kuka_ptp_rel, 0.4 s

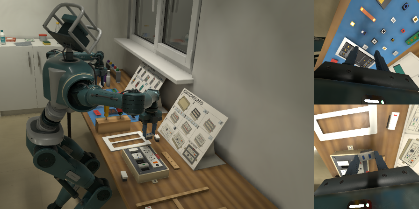R joints 117 65 -124 124 -86 76 -44, 369 -277 102, 0 1 -100, 99 15 0, 44. L joints 114 102 -111 120 -93 95 -47, 299 457 117, 0 -1 -100, 91 41 0, 48. Torso joints 271. Base. Camera -203 -1465 814, 42 82 -38, 90 -42 9

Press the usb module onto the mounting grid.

R: PTP_REL {A1 3.08, A2 21.68, A3 3.31, A4 5.03, A5 -3.66, A6 12.23, A7 -9.16}
R: GRIP(32.7)
L: PTP_REL {A1 0.08, A2 -0.01, A3 0.12, A4 0.00, A5 0.09, A6 0.18, A7 0.01}
SET_torso({t1 -1.0})
